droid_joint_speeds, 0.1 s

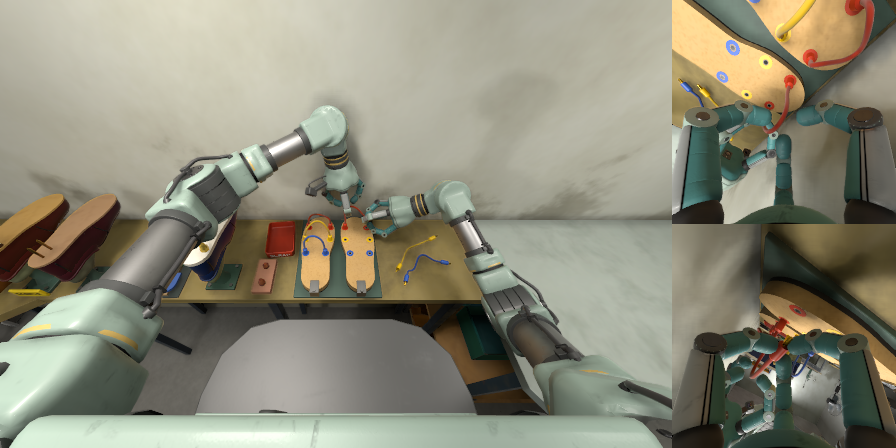R joints 37 25 -23 86 112 -96 -124, 558 -90 70, 14 82 -55, -99 9 -11, 13, tips 0 -16 131, 11 7 131, -13 7 131. L joints 79 7 -73 68 117 -111 -19, 571 -33 122, -2 -19 -98, 40 90 -19, 30, tips 0 23 132, 20 -11 133, -20 -12 133. Torso joints 369. Base. Head 0 49. Camera 105 -2 581, 66 0 -75, 0 -100 0

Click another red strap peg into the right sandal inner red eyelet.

[-0.13, 0.12, 0.26, 0.08, 0.03, -0.11, -0.17, 1.00, 0.000, 0.000, 0.000, 0.000, 0.000, 0.000, 0.000, 0.000, 0.000, -0.01, 0.01, 0.00, 0.01, -0.01, 0.01, -0.01, 0.79, 0.000, 0.000, 0.000, 0.000, 0.000, 0.000, 0.000, 0.000, 0.000, 0.005, 0.000, 0.000, 0.00, 0.00, 0.00]
